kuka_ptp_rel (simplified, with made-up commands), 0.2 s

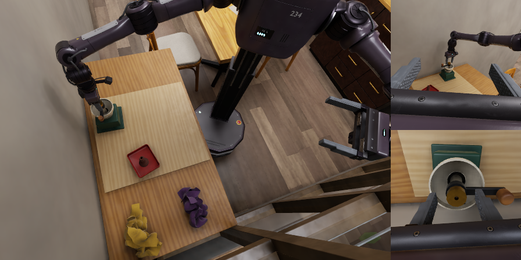R joints 56 59 -43 22 -79 -21 99, 439 -659 1014, 0 0 -100, 82 58 0, 60. L joints 74 52 -46 84 -64 60 -122, 530 119 1462, -12 -99 -7, -99 12 7, 110. Torso joints 930. Base. Camera 818 -190 1852, -41 0 -91, -24 97 11

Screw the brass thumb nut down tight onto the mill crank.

R: PTP_REL {A1 -6.69, A2 6.22, A3 2.99, A4 14.70, A5 -1.32, A6 2.15, A7 5.31}
L: PTP_REL {A1 -0.08, A2 0.05, A3 0.14, A4 0.15, A5 0.03, A6 -0.05, A7 0.10}
